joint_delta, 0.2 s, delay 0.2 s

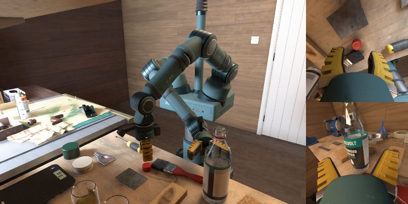R joints -20 88 28 82 -9 -58 138, 577 353 103, 75 66 -5, 66 -75 0, 87. L joints -6 58 -6 72 -19 52 158, 668 139 80, 0 0 -100, -60 -80 0, 55. Torso joints 177. Camera 1125 589 504, -71 -62 -33, -65 76 -4

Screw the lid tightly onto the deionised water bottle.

R498504500488499508501500 L501503499503500492501499
